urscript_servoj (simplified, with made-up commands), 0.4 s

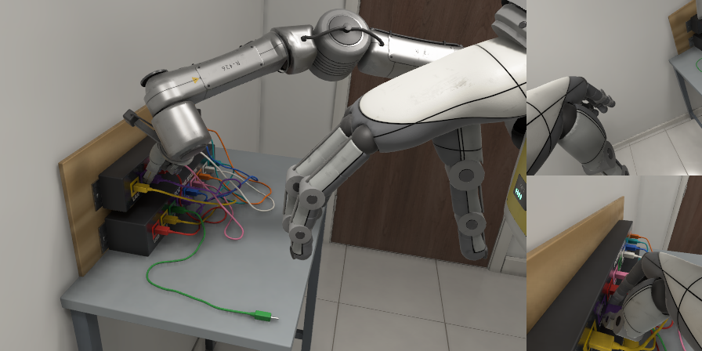R joints 105 18 -115 42 -97 88 -26, 819 -126 144, 54 -14 -83, -18 -98 4, 4, tips 16 37 134, 17 65 136, 7 49 67, -11 47 60. L joints 100 109 -66 109 -77 82 -154, 462 404 396, 0 0 -100, -100 0 0, 104, tips 9 10 133, 25 -112 135, 6 -113 135, -11 -113 131. Torso joints 674. Base. Camera 535 696 585, 6 -89 -46, -100 -8 4
right: servoj([1.8286, 0.3175, -2.0022, 0.7380, -1.6986, 1.5315, -0.4558])
right: rq_move(246)
right: set_thumb([0.016, 0.037, 0.134])
right: set_index([0.017, 0.065, 0.136])
right: set_middle([0.007, 0.049, 0.067])
right: set_ring([-0.011, 0.047, 0.060])
left: servoj([1.7536, 1.9037, -1.1500, 1.8996, -1.3498, 1.4368, -2.6819])
left: rq_move(0)
left: set_thumb([0.009, 0.010, 0.133])
left: set_index([0.025, -0.112, 0.135])
left: set_middle([0.006, -0.113, 0.135])
left: set_ring([-0.011, -0.113, 0.131])
set_torso([0.674])
set_base([0.000, 0.000, 0.0000])

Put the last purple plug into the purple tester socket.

right: servoj([1.8220, 0.3176, -1.9977, 0.7239, -1.6989, 1.5189, -0.4575])
right: rq_move(255)
right: set_thumb([0.020, 0.075, 0.115])
right: set_index([0.026, 0.023, 0.111])
left: servoj([1.7527, 1.9017, -1.1509, 1.8978, -1.3503, 1.4360, -2.6823])
